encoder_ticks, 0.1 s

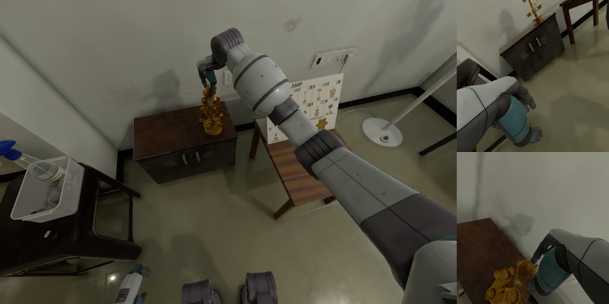R joints 84 13 -37 79 33 -74 7, 918 -2 702, 1 0 -100, 88 47 1, 17, tips 22 33 153, 24 85 155, 9 55 88. L joints -22 15 9 116 21 -23 -4, 200 339 336, -1 0 -100, -100 0 1, 45, tips 21 -25 153, 30 -91 154, 6 -91 154. Torso joints 280. Base. Head -7 58. Camera 246 -8 1214, 52 -6 -85, -12 -99 0
3001,2199,1623,2948,2425,1208,2123,17,22,33,153,24,85,155,9,55,88,1796,2213,2153,3369,2287,1789,1999,45,21,-25,153,30,-91,154,6,-91,154,280,0,0,2048,1969,2709

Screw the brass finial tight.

3001,2199,1623,2948,2425,1208,2123,18,22,31,153,23,85,155,9,55,92,1796,2213,2153,3369,2287,1789,1999,46,21,-25,153,30,-91,154,6,-91,154,280,0,0,2048,1971,2709
